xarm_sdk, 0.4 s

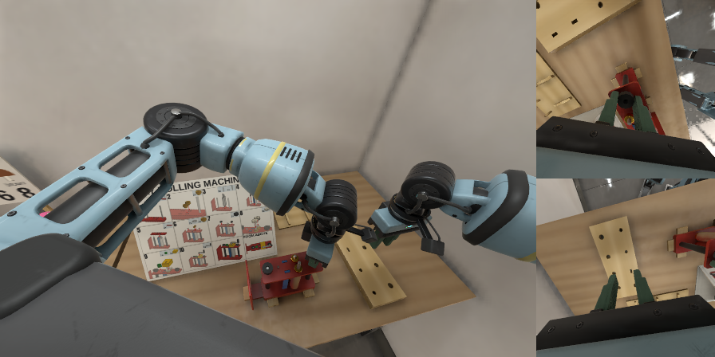R 463 -179 181, 1 1 -100, -51 86 1, 28. L 381 -21 158, 0 2 -100, -99 12 0, 26. Base. Camera 135 27 617, 72 24 -65, 31 -95 0
right.set_servo_cartesian([463.3, -178.6, 180.9, 179.7, 0.5, -149.4])
right.set_gripper_position(220)
left.set_servo_cartesian([381.2, -20.9, 158.1, 179.9, 1.1, -96.9])
left.set_gripper_position(203)
base.move(0.0, 0.0, 0.0)

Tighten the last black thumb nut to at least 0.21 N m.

right.set_servo_cartesian([463.5, -178.7, 181.0, 179.7, 0.5, -149.5])
left.set_servo_cartesian([380.7, -21.7, 158.0, 179.3, 0.1, -146.4])
left.set_gripper_position(121)
